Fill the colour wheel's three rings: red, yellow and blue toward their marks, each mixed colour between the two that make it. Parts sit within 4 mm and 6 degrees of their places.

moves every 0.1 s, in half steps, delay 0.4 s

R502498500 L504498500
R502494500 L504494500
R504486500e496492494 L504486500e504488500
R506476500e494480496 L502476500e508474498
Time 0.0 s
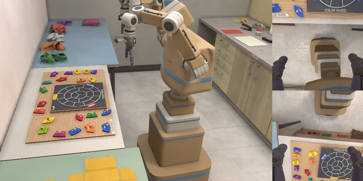C530 R484640682500600500525500403126t500426646i500574647e535585710 L495653606500600500475500597126t500575646i500426647e552592593

R504466500e492470494 L504464500e508462498
R504458500e494466490 L504456500e508458502
R504446500500500502500e502460490 L502448500e508454506
R508436502e512452499 L502442500500500502500e508452510
R510436502500500502500e512450503 L504444500e506454506
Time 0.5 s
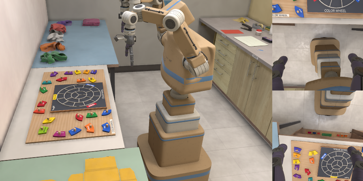C530 R484636682500600500525500403126t500426646i500574647e535581710 L495649606500600500475500597126t500575646i500426647e554587593

R508442502500500502500e506454502 L504450500e502456502
R506442502e504454500 L502452500e502456504
R506444502500500500500e504454500 L500452500e502454504
R506444502500500500500e504454500 L502452500e502454502
R506446502e502454498 L504452500e502454502
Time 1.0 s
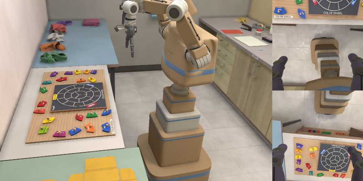C530 R486621682497600499525500403126t500426646i500574647e538568710 L495635606500600500475500597126t500575646i500426647e556574594

R506442500500500500500e506454500 L504450500e502456504
R506442500e506454500 L502450500e502456504
R506444502502500500500e504454498 L502452500e500456502
R506446502502500500500e504454498 L502450500e500454502
R506446500e502456498 L502452500e502456502
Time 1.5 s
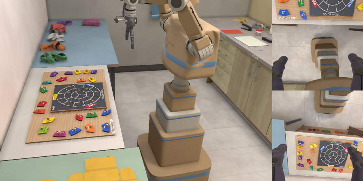C530 R487607682496600498525499403126t500426646i500574647e540555710 L495623606500600500475500597126t500575646i500426647e557561594

R506444502500500500500e502454496 L502450500e502454502
R506448502e500456496 L504454500e500456500
R504448500502500500500e500456498 L504452500e500456500
R504448500e500456496 L502454500e500456500
R504454502e494458490 L502458500e500456498
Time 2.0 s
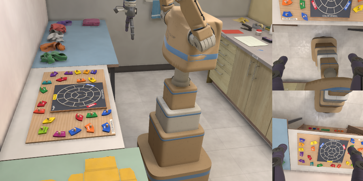C530 R488593683494600498525499403126t500426646i500574647e541542711 L495610606500600500475500597126t500575646i500426647e558549595

R504464500e486464495 L504468500e500460496
R504476500500500500500e490478496 L502478498e500474498
Re496492498 Le500490500
L504494500
hold
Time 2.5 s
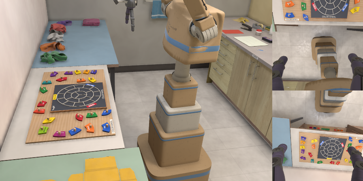C530 R488582683494600498525500403126t500426646i500574647e541530710 L495600606500600500475500597126t500575646i500426647e559536594

hold
hold
R502498500
B500500504
B501500512
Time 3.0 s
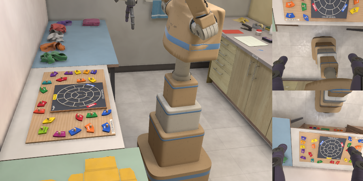C530 R488581683494600498525500403126t500426646i500574647e541529710 L495599606500600500475500597126t500575646i500426647e559535594

B502500522
B502500532
B502500540
B503500549
B504500557
B505501565
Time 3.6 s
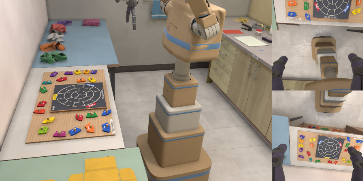C530 R486581677494600498531500405126t500426646i500574647e537529707 L497599601500600500469500595126t500575646i500426647e563535592

B505501570
B505501576
B505500579
B506500582
B506500586
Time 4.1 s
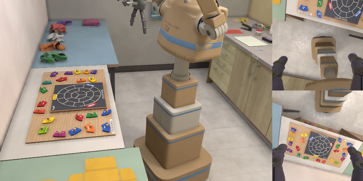C530 R482581655495600497550500414126t500426646i500574647e526529696 L509599583500600500450500586126t500575646i500426647e575535588

B506501584
B506501584
B505501582
B505500581
B505500577
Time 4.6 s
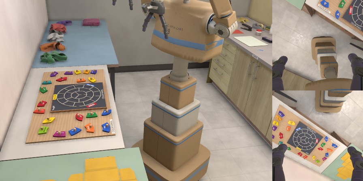C530 R485581624496600495574500432126t500426646i500574647e514529676 L532599564500600500426500568126t500575646i500426647e593535588

B505500570
B505501564
B504501557
B503500550
B502500541
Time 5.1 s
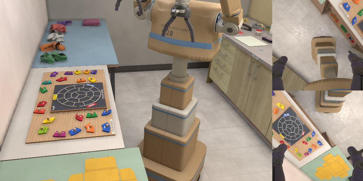C530 R496580597497600494590500456126t500426646i500574647e509529655 L558599552499600500410500544126t500575646i500426647e610535592

B502500532
B502500522
B501500512
B502499506
B506496509
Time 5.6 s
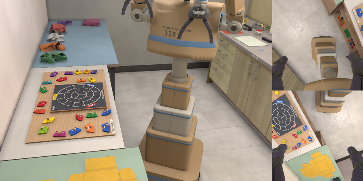C530 R506580582498600494596500471126t500426646i500574647e510529642 L575599549500600500404500529126t500575646i500426647e619535597

B514491519
B522486531
L496500496502500500500 B530482541
B535479548
B540477555
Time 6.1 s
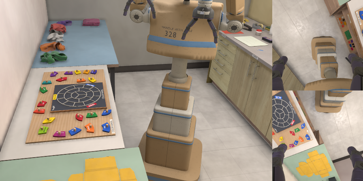C530 R507580577499600494597500476126t500426646i500574647e508529636 L578598547499600499403500524126t500575646i500426647e619535597

B543475559
B545474561
B544475560
B541477556
B537478551
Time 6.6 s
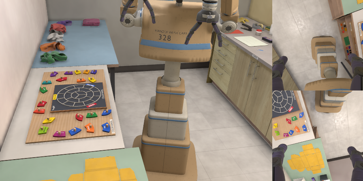C530 R506581550500600494600500494126t500426646i500574647e497529608 L581599532500600500400500506126t500575646i500426647e613535589

L504496508 B532481544
B527484536
B519489525
B510494514
hold
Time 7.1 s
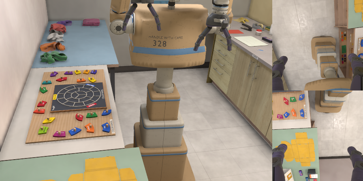C530 R511581520501600494599500514126t500426646i500574647e490529576 L588599518499600500401500486126t500575646i500426647e608535581

hold
hold
hold
hold
hold
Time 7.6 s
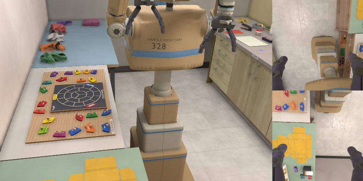C530 R513580514501600494598500518126t500426646i500574647e489529568 L590598515499600500402499482126t500575646i500426647e608534578

hold
hold
hold
hold
R492512500t500505500i500494500
